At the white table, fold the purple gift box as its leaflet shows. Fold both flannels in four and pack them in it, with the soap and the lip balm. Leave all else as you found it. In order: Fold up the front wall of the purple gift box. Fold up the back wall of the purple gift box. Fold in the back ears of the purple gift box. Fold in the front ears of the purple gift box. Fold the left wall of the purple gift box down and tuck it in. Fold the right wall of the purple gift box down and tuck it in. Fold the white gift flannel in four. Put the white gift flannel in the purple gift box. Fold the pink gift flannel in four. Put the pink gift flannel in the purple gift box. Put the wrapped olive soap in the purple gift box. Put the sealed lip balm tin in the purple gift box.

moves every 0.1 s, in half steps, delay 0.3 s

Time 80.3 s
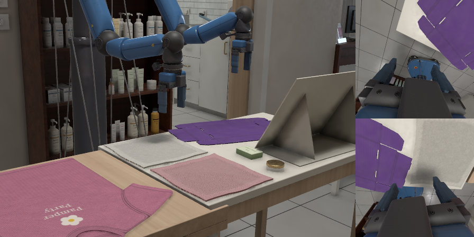C515 R499602636500600500439500421094e437550686 L572582731500600500439500420094e508547773

hold
B501501499
B504503497
L500500500 B508506494
B513509490
B517512487
B520515484
B523518482
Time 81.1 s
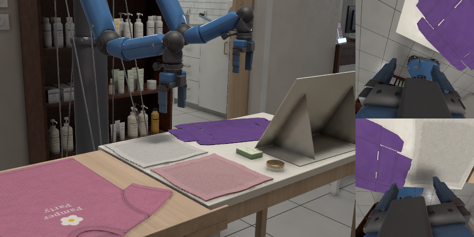C515 R500601635500600500438500421094e439550686 L574581729500600500438500421094e510547772

B526519479
B529520478
B531522476
B532524475
B533524473
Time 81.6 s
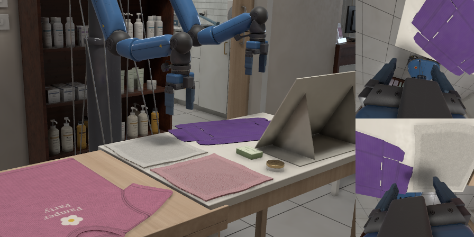C515 R507601629500600500433500426094e448550684 L587582718500600500433500426094e525547766

B534524473
B535525473
B534525473
B533524474
B532523475
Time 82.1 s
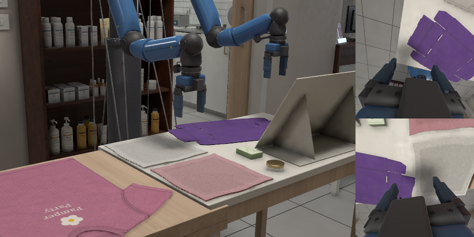C515 R515602620500600500426500433094e462550681 L604582700500600500426500433094e547547754

R498498501 B530521477
B527520478
B525518480
B522516483
B518513486
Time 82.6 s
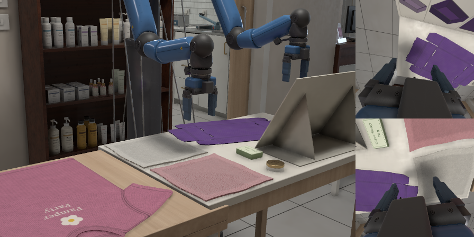C515 R523602611500600500420500440094e476550677 L619582682500600500420500440094e567547741

B514511489
B510508491
B506505495
hold
hold
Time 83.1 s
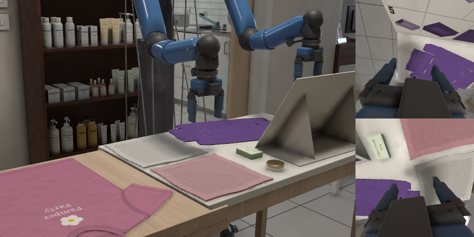C515 R527602605500600500416500445094e484550673 L626582670500600500417500445094e579547732

hold
hold
hold
hold
R502500519498494501500 L491504500500510500495
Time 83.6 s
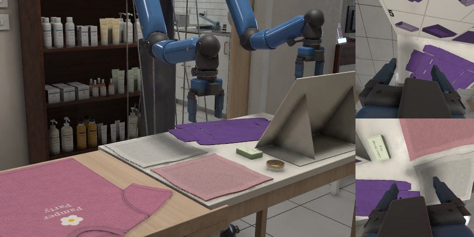C515 R526601605500600500416500446094e485550673 L626581670500600500416500445094e581547730

R504500540496486500500 L480508501500520500490
R503500554494482501500 L474510501500524500500
R503500558493480503500 L471510500500526500492
R505502562493478503500 L467512500500528500500
R507504565492476502500 L467516500500530500495
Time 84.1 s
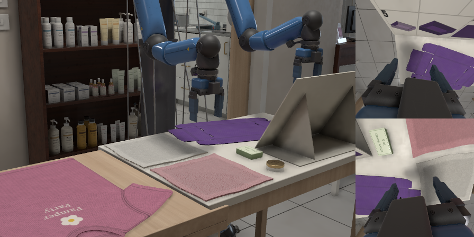C515 R527602610500600498420498440094e484551676 L624583669500600500411500454084e580548731

R506504568492476502500 L467518500500534500500
R508504572492474502500 L464518499500536500495
R507504576492474502500 L462518500500536500500
R506504577492474502500 L461518501500536500495
R507506576492472502500 L461520501500538500500
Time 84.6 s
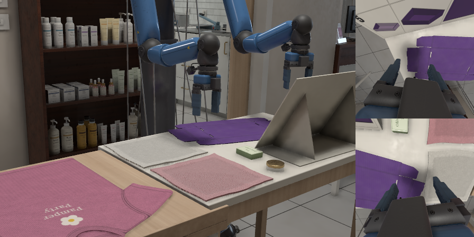C515 R529602628499599489435491424094e478557692 L615587669500600500402500482070e575551734

R510506577492470502500 L460522499498538501495
R508506578492470502500 L460522499498538501500
R507506576490472502500 L459522502500538500495
R508508574490472502500 L459524502500538500500
R508508572492472502500 L461524501500538500495
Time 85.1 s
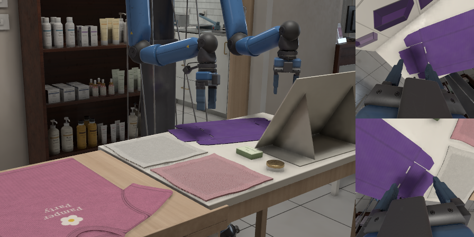C515 R531604649501598481458483411094e467559705 L604593669500600500402500518060e569553738

R509506569493472503500 L461524501500538500500
R509508565493472503500 L462524500500536500495
R509508560492474502500 L463526502501534502500
R507508556492476502500 L465524501501532502495
R506508550494478501500 L468522502500530500500
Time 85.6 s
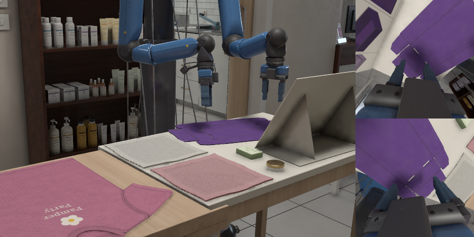C515 R533605669505596472484473405094e455559710 L593600669500600500415500552045e564555742

R505510544494478501500 L469524504500528500495
R504508536495480503500 L470524503498526501500
R503508530496482502500 L472522502498524501495
R502510519496484500500 L478522504500520500500
R503510512496486500500 L480522505500516500500
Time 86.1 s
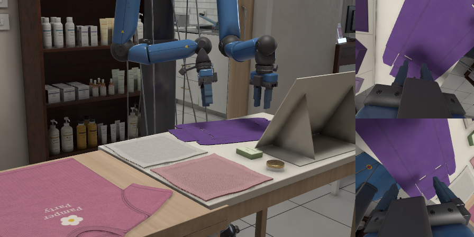C515 R534608683510594467506466406094e449558708 L584607669500600500433500575035e561556745

R501510506496488502500 L481522502500514500500
R501512502497490504500 L484524503500514500500
R499516498495490504500 L485524505500514500500
R501516497495490503500 L485524505500512500500
R500518500496490502500 L485526505500512500500
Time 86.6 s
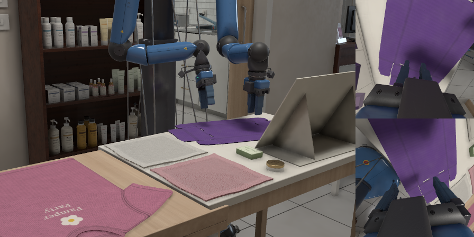C515 R535611687514592465519462409094e447557707 L578613670500600500447500585030e559557748

R500520500496492502500 L487528504500510500500
R500520500496492502500 L487526504500510500500
R500520500496494502500 L487524506500510500500
R500518500498494501500 L491520504498508501500
R500516500498494501500 L493518503500506500500
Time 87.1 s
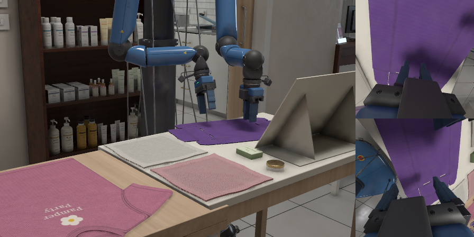C515 R535616687515591462528459413094e446557706 L574621671500600500458500591030e558558749

R500514500 L495514503500504500500
R500510500498498501500 L496508502
L498504501
L498502501
hold
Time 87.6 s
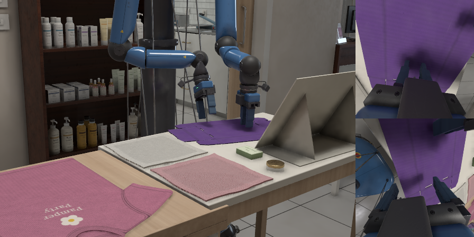C515 R535621687516591461533458415094e446557706 L572626672500600500463500593030e557558750

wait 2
L500502500
L500506500
L500506500
L500504500
L500504500
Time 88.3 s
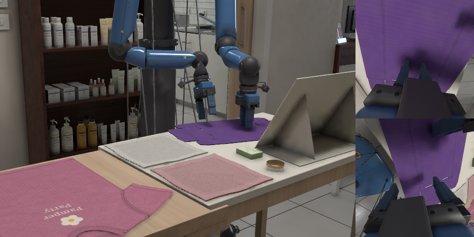C515 R535621687516590460533457416094e446557706 L571626673500600500463500593030e557558751

L500506500
L500506500
L500506500
L500506500
hold
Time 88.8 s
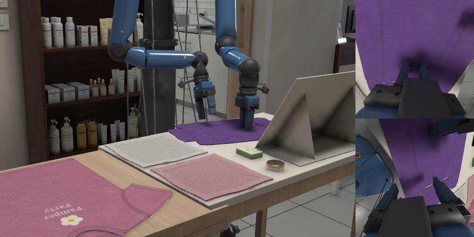C515 R535621687516590460533457416094e446557706 L571628673500600500463500593030e557558750

hold
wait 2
R503506496
R504514494
R503516492
R502518490
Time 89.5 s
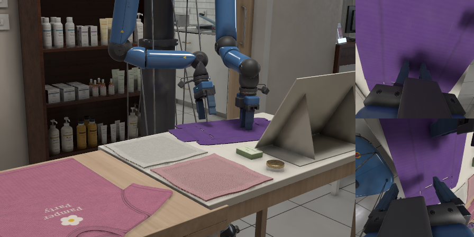C515 R535621687516590460533457416094e446557706 L571628672500600500463500593030e557558750

R504518489
R504516489501502502500
R505512491
R505508491
R503502492
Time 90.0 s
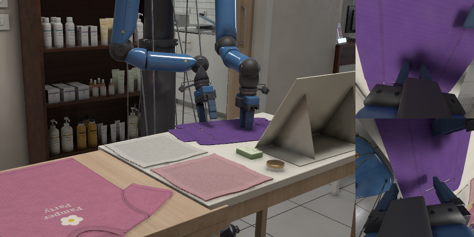C515 R536625685516590460533457416094e448558707 L571628672500600500463500593030e557558750

R502500495
R503498496
R502496495
R504492494
R503490496 L500506500500502500500
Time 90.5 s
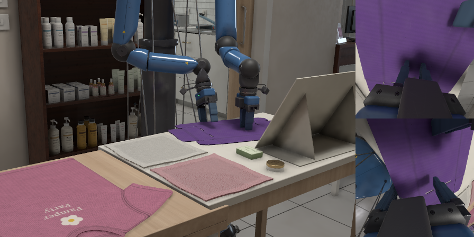C515 R536627683515591461533458415094e450558707 L571628672500600500463500593030e557558750

R503488496499500498500
R503486496
R505484496
R505484496
R505484496
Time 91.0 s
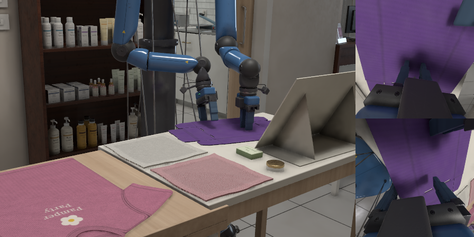C515 R536625682515591460533458415094e449558707 L571628672500600500464500593029e557558750

R506484495 L500508504
R506484495
R507484492 L500508504
R507484492
R509484491
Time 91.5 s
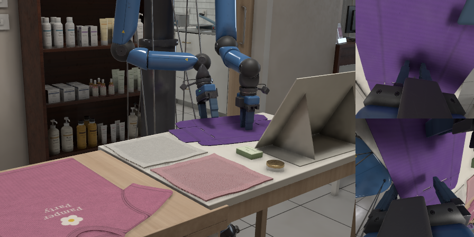C515 R537622681515591460533458416094e449558708 L571628672500600500464500593029e557558750

R508484489
R508484489
R508486489
R510488489
R509490491 L497508508
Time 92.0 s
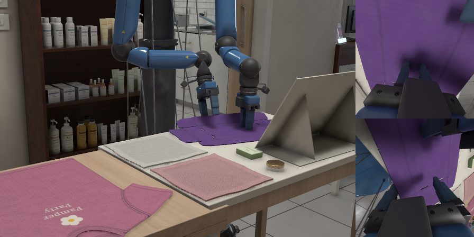C515 R537619680514591461533458416094e449558708 L572628672500600499464501593028e557558750

hold
hold
hold
L498512505
L498514505
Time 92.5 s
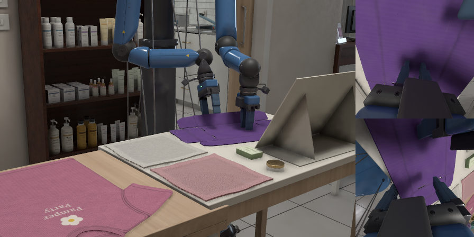C515 R538617678514591461533458416094e450558708 L572628672500600499464501593028e557558750

L498514505
L498514505
L498516505
hold
L499518507
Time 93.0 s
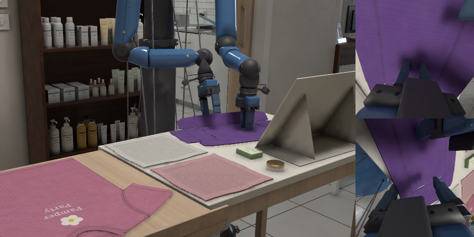C515 R538617678515591460533458416094e450558708 L572628672500600500464501593029e557558750

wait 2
R505494496502496499500
R506490495502492499500
R506490490500494500500
R506490488
R507490486
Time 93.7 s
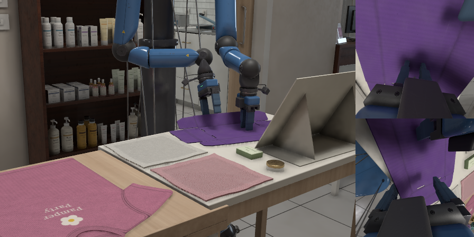C515 R538617678516591461535458416094e450558708 L572628672500600499464501593029e557558749

R508494485
R507498483
R508502480499500498486
R510506480
R509512482497500499468
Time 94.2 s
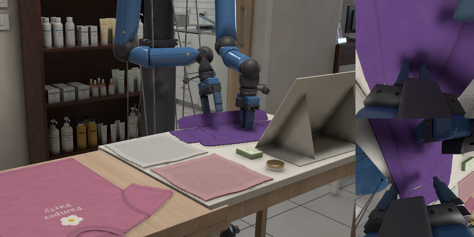C515 R539615676516591462536459417094e451558709 L572628672500600499464501593029e557557749

R505516491
R502516499497502499473 L497518508
R500514504
R499510507497500499480
R498510510 L497520508
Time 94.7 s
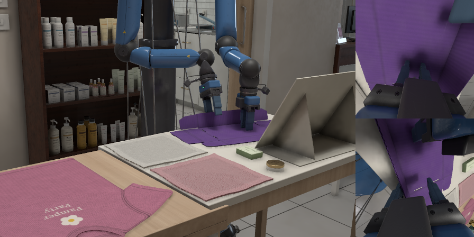C515 R540618674516591462537459417058e452558709 L572628671500600499464501593028e557557749

R500508509498500496479
R498508510499502498500
R498506510497502499481 L496520511
R497508512
R499508512
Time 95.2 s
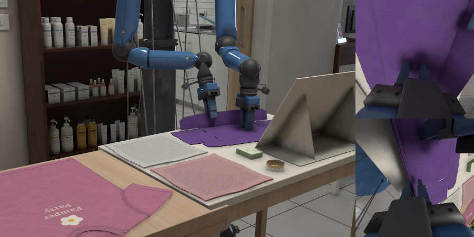C515 R539620677517591462537458417015e450558709 L572628671500600499464501593028e557557749

R499508512
R500508509502502499500
R501506506504502500500
R502506504509502500500
R501506502515502504500
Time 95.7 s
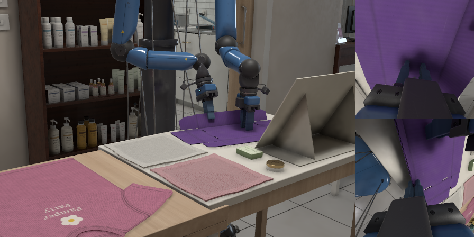C515 R537622680517590460537457418006e449558708 L572628671501600499464501593028e557557749

R502506499520502506500 L499518507
R504506498527502509500
R504506498532502511500
R503506496537504513500
R503508496540504514500
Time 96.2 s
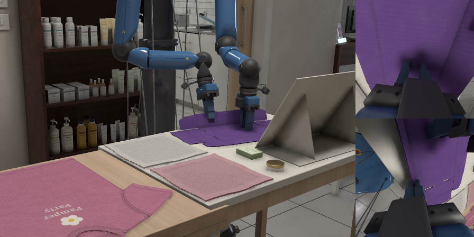C515 R537621680513594468539465415006e450558708 L571628671500600499464501593029e557557749

R503510496540502514500
R503510496540502514500
R503512496538502515500
R503514496539502517500
R502516499539504517500
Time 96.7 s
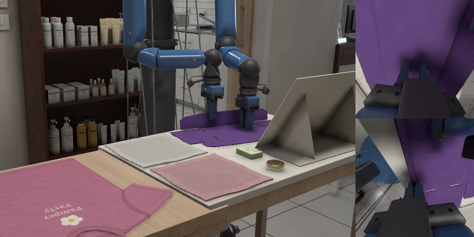C515 R538621679501600497541497409007e461559708 L571628671500600499464501593029e557557749

R501516502539504517500
R499518503539504517500
R499518503539504517500
R496518506536502516500 L499518507
R495518509534502515500
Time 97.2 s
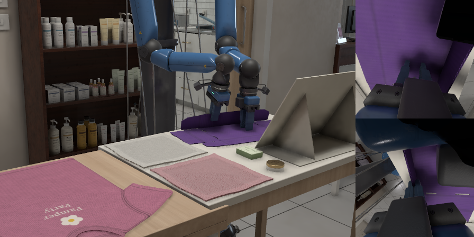C515 R539621676487595528539531413006e477558700 L571628671500600500464501593029e557557749

R495518509528502513500
R494516510523502511500
R492514511518502509500 L500516504
R493514512514502507500
L500516504
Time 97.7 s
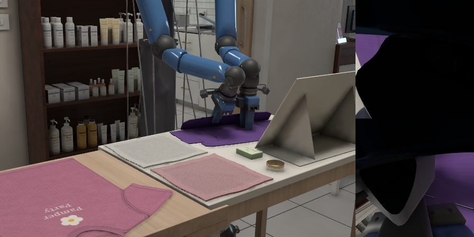C515 R541622674477582552533557425004e490553689 L571628672500600500465500594030e557558749

R491512513
hold
hold
R492506511500500500510
R493502508493500499514
R493498508484500494500
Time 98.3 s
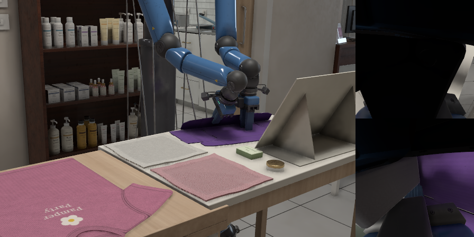C515 R541622674475578557532562429004e494551685 L571628672500600500465500594030e557558750

R493494508476500491528
R496494506471502490500
R498494505470502488520 L500516504
R498494505469500486500
R496494506467500487517 L500518504
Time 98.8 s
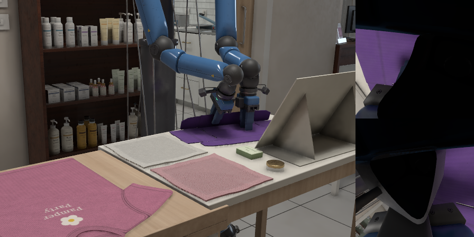C515 R540621676480586547535551421027e487555692 L571628672500600500465500594030e557558750

R497494508470500488500
R497494508472500489514
R498496505475500490500
R500496504478500491505
R499498503484500494500
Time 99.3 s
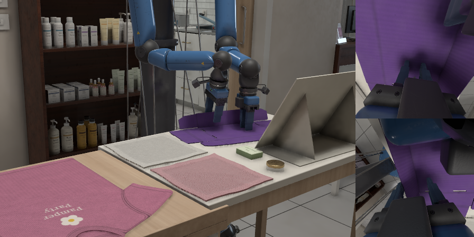C515 R539619678492598518539520410062e472559703 L571628672500600500465500594030e557558750

R499500503491500495500
R500500500
hold
hold
hold
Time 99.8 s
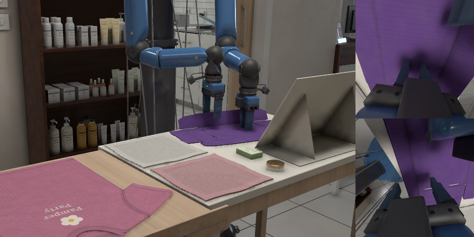C515 R538618679500600500540500408080e463559707 L571628672500600500465500594030e557558750

hold
hold
R503502496
hold
R502502499
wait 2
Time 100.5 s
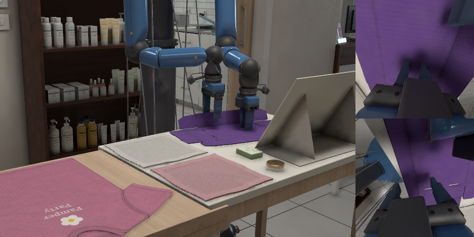C515 R538618679500600500540500408080e463559707 L571628672500600500465500594030e557558750

L500518504500498500486
hold
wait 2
L503518501500498500500
L502516499
L502516499500498500490
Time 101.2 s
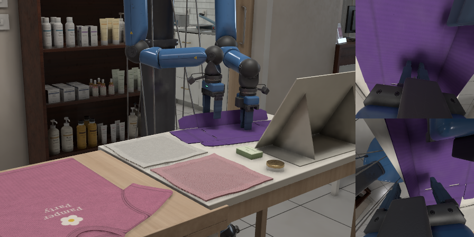C515 R538618679500600500540500408080e463559707 L571628672500600500464500593019e557558750

hold
hold
R501500497498500501500
hold
L501518502
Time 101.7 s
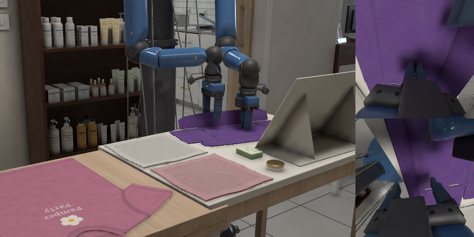C515 R538618679500600500540500408080e463559707 L571628672500600500464500593010e557558750

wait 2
R505502491
R507502483
R510500480
R508500480501498502500
R508500480
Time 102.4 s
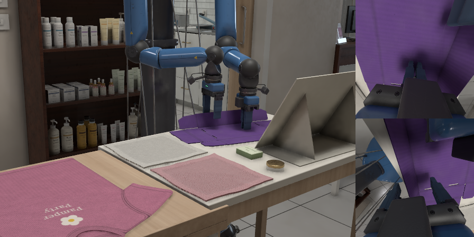C515 R538618679500600499540499408080e464559707 L571628672500600500464500593010e557558750

R510500480500498500500
R510500480
R508500480
R510500480
R510502480
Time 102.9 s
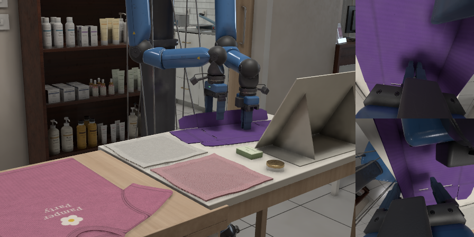C515 R540617674500600500541500409080e468559705 L571628672500600500464500593010e557558750

R510502480
R509502478
R509502478
R509504478
R510508480
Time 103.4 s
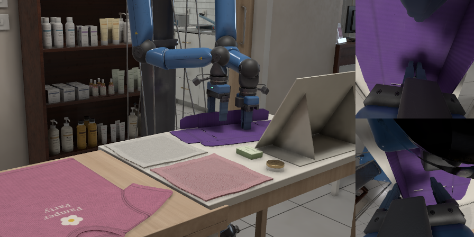C515 R542617669500600500541500409081e471559704 L571628672500600500464500593010e557558750

R510510480
R508512480
R508514480
R507516483
R507518486
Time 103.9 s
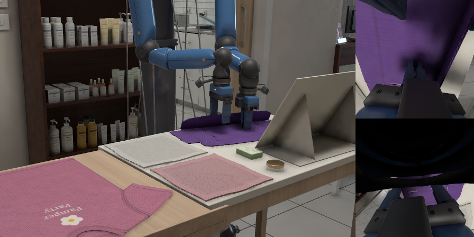C515 R545618664499600500541500409081e475558701 L571628672500600500464500593010e557558750

R507518486
R506520488
R506522488
R506524488
R506524488496500497500
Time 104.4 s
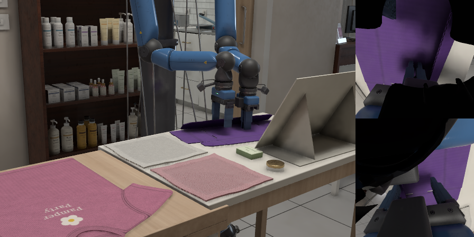C515 R546621661499600501541501409082e478558699 L571628672500600499464501593010e557558750

R504524489
hold
hold
hold
hold
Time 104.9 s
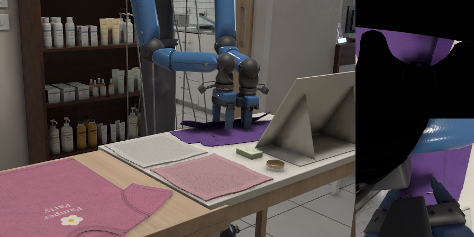C515 R547622660499600503542503409082e479557698 L571628672500600499464501593009e557558750

hold
hold
hold
hold
hold
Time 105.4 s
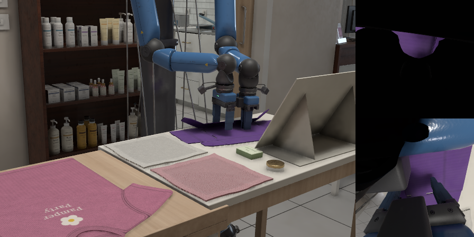C515 R547623660499600503542503409082e479557698 L571628672500600499464501593009e557558750

hold
hold
hold
hold
hold
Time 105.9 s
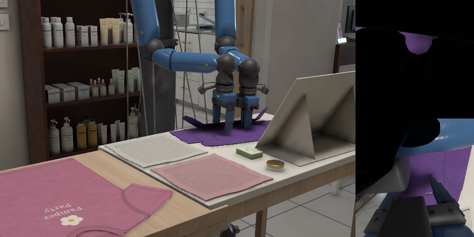C515 R547623660499600502542502409081e479557698 L571628672500600499464501593009e557558750

hold
hold
hold
hold
hold
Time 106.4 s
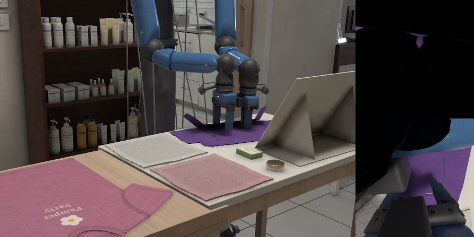C515 R547623660499600502542502409081e479557698 L571628672500600499464501593009e557558750

R500506496
R501500497
R500496500
R497492504497498499500
R496488506
